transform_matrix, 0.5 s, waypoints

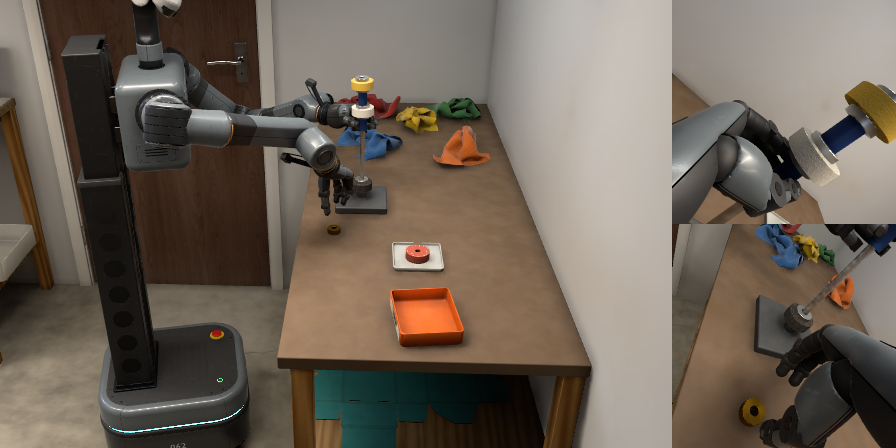R 477 -313 83, 1 0 -100, 63 78 0, 49, tips 16 14 123, 26 79 125, 6 79 125, -13 40 67. L 581 -160 236, 8 -100 0, -100 -8 0, 17, tips 16 -31 123, 25 -64 124, 6 -65 124, -13 -42 56. Camera 188 -1934 934, 16 86 -48, 98 -18 0
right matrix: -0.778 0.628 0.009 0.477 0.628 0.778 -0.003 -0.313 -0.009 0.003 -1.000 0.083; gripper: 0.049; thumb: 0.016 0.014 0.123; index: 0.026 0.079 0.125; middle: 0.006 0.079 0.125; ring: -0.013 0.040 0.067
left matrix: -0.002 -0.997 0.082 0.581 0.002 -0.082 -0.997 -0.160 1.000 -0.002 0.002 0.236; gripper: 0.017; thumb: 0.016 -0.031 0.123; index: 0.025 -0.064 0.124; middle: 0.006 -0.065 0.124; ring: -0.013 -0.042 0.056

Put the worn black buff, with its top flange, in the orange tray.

right matrix: -0.772 0.635 0.002 0.495 0.635 0.772 0.015 -0.305 0.008 0.013 -1.000 0.087; gripper: 0.066; thumb: 0.016 0.003 0.123; index: 0.027 0.090 0.125; middle: 0.006 0.090 0.124; ring: -0.013 0.040 0.066
left matrix: -0.003 -0.997 0.082 0.581 0.003 -0.082 -0.997 -0.160 1.000 -0.003 0.003 0.248; gripper: 0.003; thumb: 0.020 -0.056 0.114; index: 0.024 -0.050 0.119; middle: 0.006 -0.056 0.121
